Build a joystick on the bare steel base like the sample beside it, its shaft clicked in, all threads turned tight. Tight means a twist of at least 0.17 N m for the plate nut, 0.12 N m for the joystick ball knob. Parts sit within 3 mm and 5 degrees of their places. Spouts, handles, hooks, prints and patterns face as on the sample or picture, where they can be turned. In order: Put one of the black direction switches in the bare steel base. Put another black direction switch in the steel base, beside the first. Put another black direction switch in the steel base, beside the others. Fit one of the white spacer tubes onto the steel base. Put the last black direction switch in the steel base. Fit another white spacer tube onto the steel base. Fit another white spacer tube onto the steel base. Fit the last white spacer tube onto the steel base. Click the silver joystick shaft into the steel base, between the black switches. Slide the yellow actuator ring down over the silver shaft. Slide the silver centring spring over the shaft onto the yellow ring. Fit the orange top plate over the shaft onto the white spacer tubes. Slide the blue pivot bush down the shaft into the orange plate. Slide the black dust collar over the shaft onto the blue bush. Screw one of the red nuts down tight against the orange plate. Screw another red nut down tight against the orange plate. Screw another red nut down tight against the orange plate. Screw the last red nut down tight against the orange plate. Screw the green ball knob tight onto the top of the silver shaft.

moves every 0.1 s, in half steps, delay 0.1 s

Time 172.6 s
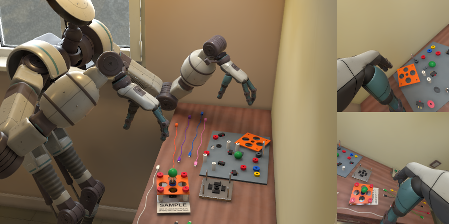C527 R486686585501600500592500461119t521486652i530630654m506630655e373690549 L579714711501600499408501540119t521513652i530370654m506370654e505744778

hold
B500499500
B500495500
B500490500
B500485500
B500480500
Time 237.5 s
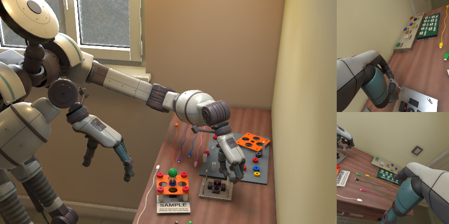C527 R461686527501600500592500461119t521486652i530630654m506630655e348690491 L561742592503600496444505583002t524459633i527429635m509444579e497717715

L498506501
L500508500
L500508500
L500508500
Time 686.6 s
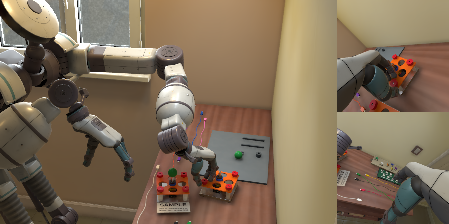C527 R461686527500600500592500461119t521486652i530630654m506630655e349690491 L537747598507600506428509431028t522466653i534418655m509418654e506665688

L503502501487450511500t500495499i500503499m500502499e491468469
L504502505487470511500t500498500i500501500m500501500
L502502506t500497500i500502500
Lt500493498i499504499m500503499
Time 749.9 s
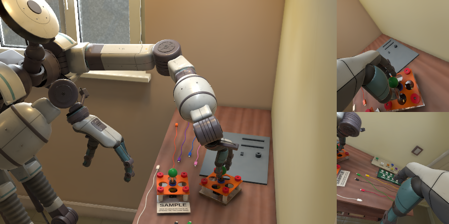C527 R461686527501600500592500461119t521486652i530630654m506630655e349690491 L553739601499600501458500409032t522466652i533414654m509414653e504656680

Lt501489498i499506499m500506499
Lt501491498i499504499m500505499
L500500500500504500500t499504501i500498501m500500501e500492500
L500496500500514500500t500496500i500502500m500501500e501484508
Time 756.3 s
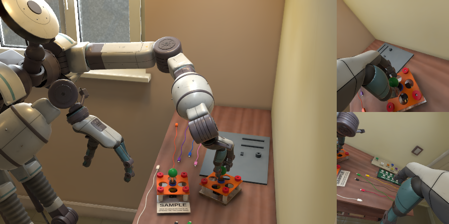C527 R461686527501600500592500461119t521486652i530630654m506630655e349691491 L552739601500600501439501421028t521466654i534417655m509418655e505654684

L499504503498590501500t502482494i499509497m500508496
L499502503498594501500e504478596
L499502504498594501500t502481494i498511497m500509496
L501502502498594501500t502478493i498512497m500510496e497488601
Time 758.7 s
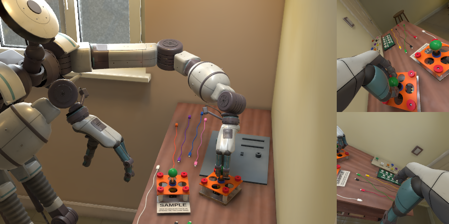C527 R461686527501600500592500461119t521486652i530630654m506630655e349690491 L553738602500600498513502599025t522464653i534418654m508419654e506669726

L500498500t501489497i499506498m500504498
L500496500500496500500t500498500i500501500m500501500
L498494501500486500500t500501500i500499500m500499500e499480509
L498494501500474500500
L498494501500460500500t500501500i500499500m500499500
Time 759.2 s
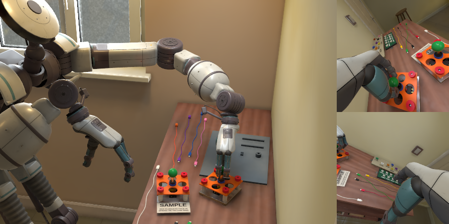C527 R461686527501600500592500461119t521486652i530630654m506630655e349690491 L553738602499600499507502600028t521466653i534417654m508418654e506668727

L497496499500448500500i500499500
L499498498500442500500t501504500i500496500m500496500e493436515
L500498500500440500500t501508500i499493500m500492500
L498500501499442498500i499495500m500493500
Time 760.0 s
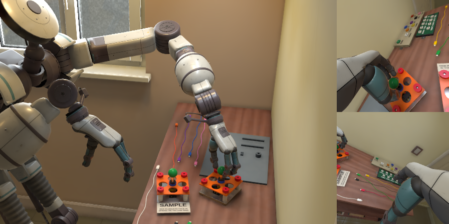C527 R461686527501600500592500461119t521486652i530630654m506630655e349691491 L552738602499600499437501577044t522474653i533410654m509410654e504650730

L499498498501430497500
L497500497502424499500e506490451
L497502497502418499500
L497502497502412499500e508492419
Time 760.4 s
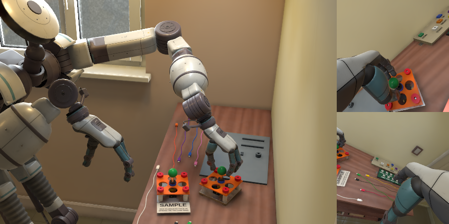C527 R461686527501600500592500461119t521486652i530630654m506630655e349691491 L552738602499600498407500538044t522474653i533410654m509410654e505649724

L497504497504410499500
L499500496504410499500e504496401
L499500496504410501500
L501500496503410501500e499512394
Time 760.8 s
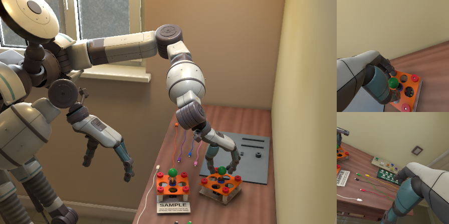C527 R461686527500600500592500461119t521486652i530630654m506630655e349691491 L552738602500600499403500477044t522474653i533410654m509410654e506648708

L501500496503410501500e494508392
L499502498504414501500
L499500498504420501500t500499500e490520412
L499504498503434501500t500496500i500504500m500504500
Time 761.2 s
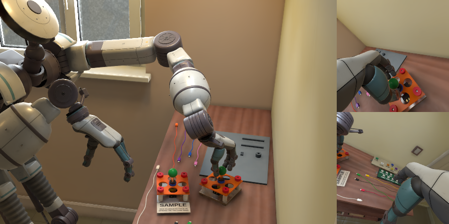C527 R461686527501600500592500461119t521486652i530630654m506630655e349690491 L553738601500600500433500426044t522474653i533410654m509410654e505650689

L499504498503452501500t500495500i500502500m500502500
L498504501503472501500t499500500i500499500m500500501
Lt499499500i500501500m500501500
L498500501t500494499i500504499m500503499
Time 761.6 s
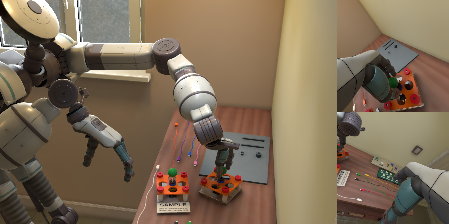C527 R461686527501600500592500461119t521486652i530630654m506630655e349691491 L553738601500600501458501409039t522471653i533412654m509411655e504654680

L498502501501500502500t500501500i501500500m500501500
Lt500501500i500499500
Lt500502501i500499501m500500501
L499500498500504500500t500498500i500502500m500502500
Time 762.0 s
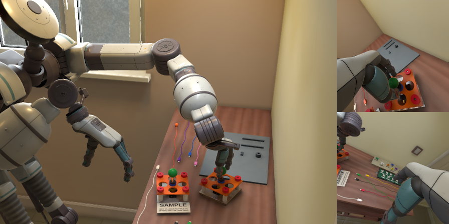C527 R461686527501600500592500461119t521486652i530630654m506630655e349691491 L553739601499600501458501409037t521470653i534413654m509413654e504655679

L498500501500512500500t500496500i500504500m500505500
L496500501500524500500t500495500i500505500m500505500e503486520
L496502501498538501500t500496500i500504500m500505500
L498500501498548501500t500496500i500501500m499500500
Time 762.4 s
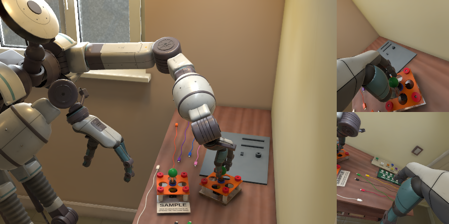C527 R461686527501600500592500461119t521486652i530630654m506630655e349691491 L552739601499600501448501414030t521467653i534416655m509417655e504654681

L499502503498554501500t500494498i499504499m500504498e505476551
L500504500500556500500t501483495i499509498m499509497
L500502500499554498500t502475492i498513496m500513495
L500502500498554501500t502476492
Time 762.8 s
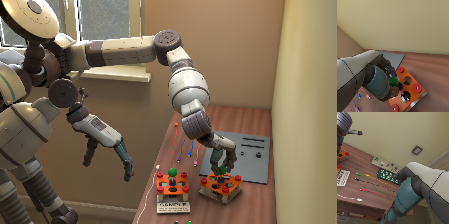C527 R461686527501600500592500461119t521486652i530630654m506630655e349691491 L552739602500600501420501439026t521464653i534417655m509418654e505649690

L501502502498554501500i498513497m500512496e502484559
L501500502498554501500t502477493i499513497
L501500502498554501500
L500502500498556501500t500478493
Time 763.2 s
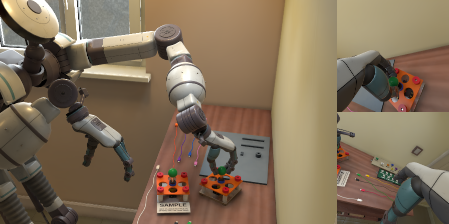C527 R461686527501600500592500461119t521486652i530630654m506630655e349690491 L552739602500600501404500473025t523464653i534417655m509419654e505646701

L502502499498556501500t499479494i498512497m499510497e499498558
L500500500500488500500t498480494m500509497
hold
hold
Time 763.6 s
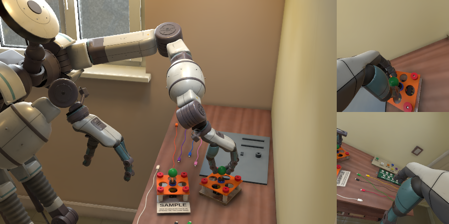C527 R461685528501600500592499461119t521486652i530630654m506630655e349691491 L552739602500600500401500485025t522464653i534417655m509419655e506646709

hold
hold
Lt502478493m499512495
L501500502498502501500t503474492i498514496m499513495
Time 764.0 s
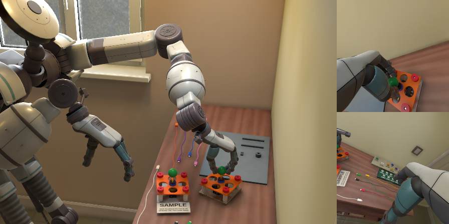C527 R461686527501600500592500461119t521486652i530630654m506630655e349691491 L552739602500600500402500482025t521464653i534418655m509419654e506647706

L501502502t503473491m499514495
L501504502500504500500t503472491
L501504502500508500500
L501504502500510500500
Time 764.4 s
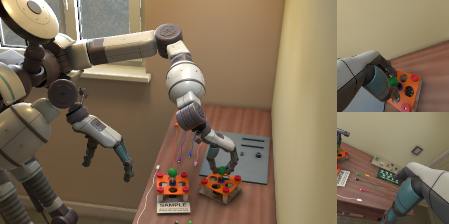C527 R461686527501600500592500461119t521486652i530630654m506630655e349691491 L552739602500600500401500485024t521464653i534418655m508419654e506647707

L501504502500510500500
L501504502500510500500t501473491m500512495
L501504502500510500500e499496509
L501504502500510500500e499496509
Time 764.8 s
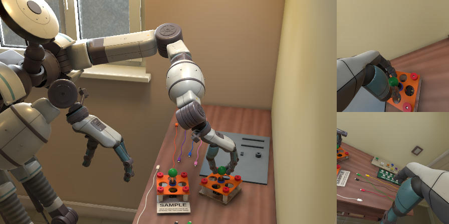C527 R461686527501600500592500461119t521486652i530630654m506630655e349691491 L552739602500600500400500491024t523464653i533418655m508420654e506647709

L500504500500510500500e499496509
L500504500500510500500
L500504500500508500500
L500504500500506500500t498473491i498515495
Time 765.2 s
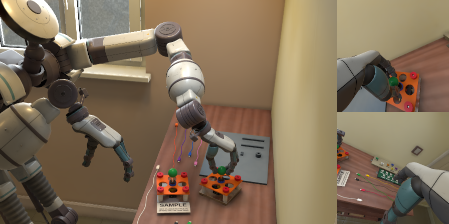C527 R461686527501600500592500461119t521486652i530630654m506630655e349691491 L552739603500600500400500497024t524464653i533417655m508420654e505646710

L500504500500506500500
L500504500500506500500
L500500500500500500500t496473490i499517495
hold
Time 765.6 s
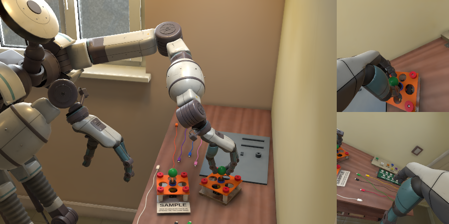C527 R461686527501600500592500461119t521486652i530630654m506630655e349691491 L552739603500600500400500500024t525463653i533417655m508420654e505646711

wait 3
Lt496478493i497513497m500510497
Lt498492498i499505499m500504499
Lt500501500i500499500m500499500
hold
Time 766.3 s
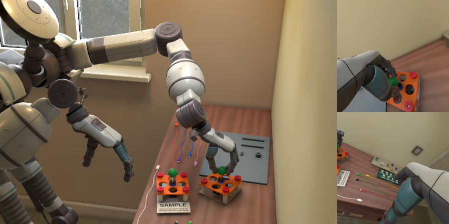C527 R461686527501600500592500461119t521486652i530630654m506630655e349691491 L552739603500600500400500499026t524464653i535416655m508419654e505646711

Li500499500
Lt499500500m500499500
Lt499502500i500498500m500497500
Lt499507500i500494500m500493500
Lt497510500i499492500m501491500
Lt498507500i499496500m501494500
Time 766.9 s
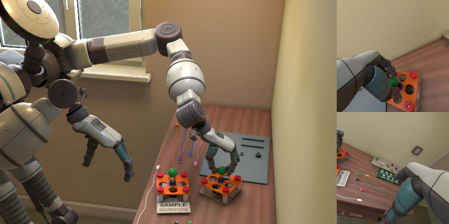C527 R461686527501600500592500461119t521486652i530630654m506630655e349691491 L552739603500600500400500499033t524467653i535413655m508415654e505646711

Lt498503500m501498500
Li500502500
hold
L500494500i500501500
L500484500
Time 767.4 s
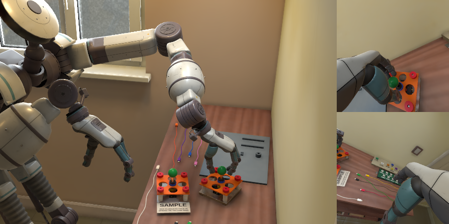C527 R461686527501600500592500461119t521486652i530630654m506630655e349691491 L552739603500600500400500499044t522474653i534410655m509410654e505647711

L500470500
L500460500
L496452508500504500500e493472517
L491450518500510500500t500502500i500498500m500499500e490466533
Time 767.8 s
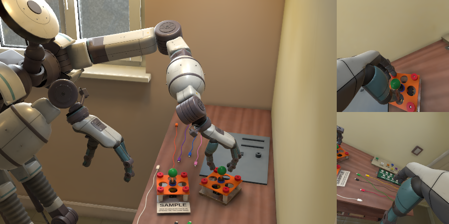C527 R461686527501600500592500461119t521486652i530630654m506630655e349691491 L552734603500600500400500499044t522474653i534410655m509410654e505645712

L486448532500518500500t500505500i500495500m500495500
L483446542501524502500t500508500i500492500m500492500
L479440550501530502500t500511500i500490500m500489500
L477436555501534502500t500512500i500489500m500489500
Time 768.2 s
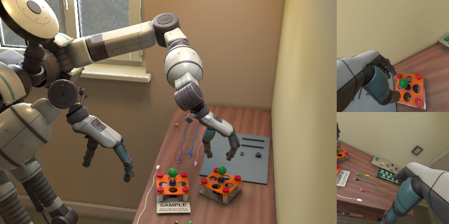C527 R461686527501600500592500461119t521486652i530630654m506630655e349691491 L550723608501600500401501510052t522478653i534406655m509406654e503639722

L475438555499534503500t500511500i500489500m500489500e472480595
L474440554499532503500e468480592
L477448548499530503500e470486578
L481458543501526502500
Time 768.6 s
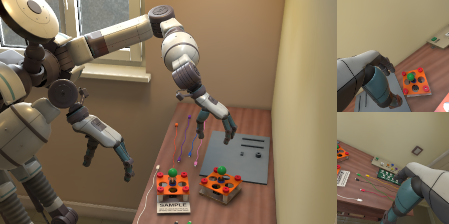C527 R461686527501600500592500461119t521486652i530630654m506630655e349690491 L545711619501600500406501533078t521491653i534393655m509393654e497635741

L487470534501522502500
L490480527501516502500
L493496517500510500500
L496506508500506500500
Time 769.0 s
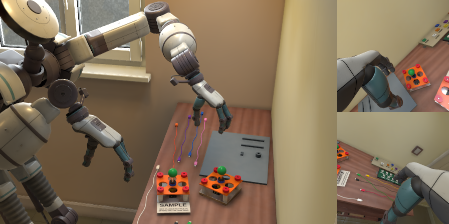C527 R461686527501600500592500461119t521486652i530630654m506630655e349690491 L542704626500600500412500548080t522492653i534392655m509392654e493634752

L498510501
L500504500
hold
hold
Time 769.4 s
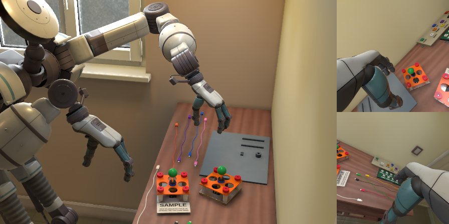C527 R461686527501600500592500461119t521486652i530630654m506630655e349690491 L541705627500600500413500550080t522492653i534392655m509392654e493635754

hold
hold
hold
hold
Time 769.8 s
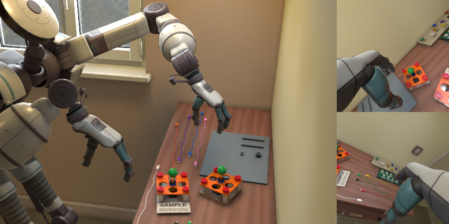C527 R461686527501600500592500461119t521486652i530630654m506630655e349690491 L541705628500600500413500550080t522492653i534392655m509392654e493635754

hold
hold
hold
hold
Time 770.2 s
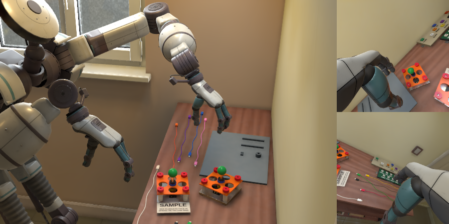C527 R461686527501600500592500461119t521486652i530630654m506630655e349690491 L541705627500600500413500550080t522492653i534392655m509392654e493635754

done
